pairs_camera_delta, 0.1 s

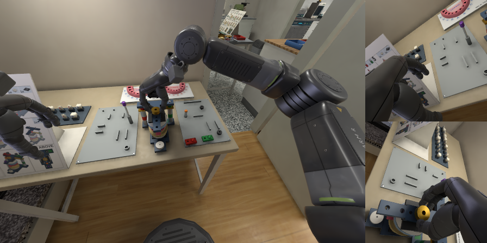R -92 -43 417, -3 69 72, -99 -11 7, 21, tips 14 28 124, 24 65 126, 6 64 125, -10 40 64, -21 40 57. L -312 34 274, -4 68 73, 36 69 -63, 74, tips 15 -2 124, 24 -91 126, 7 -92 125, -10 -40 66, -21 -39 59. Base. Camera 1247, 4 -69 -72

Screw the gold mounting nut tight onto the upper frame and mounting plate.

R: position x=-1 y=+1 z=-1 rotation rx=-0.6 ry=+18.6 rz=+19.5 grip=-15 thumb thumb_x=+3 thumb_y=+14 thumb_z=-3 index index_x=-1 index_y=-8 index_z=-2 middle middle_x=+0 middle_y=-6 middle_z=-2 ring ring_x=+0 ring_y=+0 ring_z=-2 little little_x=+1 little_y=-1 little_z=-1 | L: position x=+0 y=+0 z=+0 rotation rx=-0.1 ry=-0.1 rz=+0.0 grip=+1 thumb thumb_x=+0 thumb_y=+0 thumb_z=+0 index index_x=+0 index_y=+0 index_z=+0 middle middle_x=+0 middle_y=+0 middle_z=+0 ring ring_x=+0 ring_y=+0 ring_z=+0 little little_x=+0 little_y=+0 little_z=+0 | base forward=+0 left=+0 turn_left=+0.0
